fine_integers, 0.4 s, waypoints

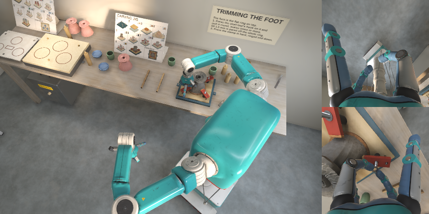R 445 -230 102, -2 -8 -100, 89 45 -6, 10, tips 0 -13 111, 87 0 116, 0 11 111, -85 0 117. L 352 377 174, 0 1 -100, 100 -5 0, 22, tips 0 18 111, 94 0 110, 0 -17 111, -94 0 110. Base. Camera 3 536 1256, 34 -39 -86, -75 -66 0
44457,-23010,10246,16350,26560,-1223,1043,0,-1298,11123,8702,0,11614,0,1085,11146,-8540,0,11723,35179,37675,17365,-22748,-21548,-134,2204,0,1802,11137,9434,0,11027,0,-1743,11082,-9448,0,11015,0,0,0

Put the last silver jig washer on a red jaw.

44634,-22952,8797,16359,26551,-1212,0,0,-971,10859,8736,0,11602,0,496,10788,-8810,0,11530,35208,37671,17348,-22749,-21547,-133,2211,0,1810,11142,9661,0,10846,0,-1710,11085,-9652,0,10850,-2,-1,4
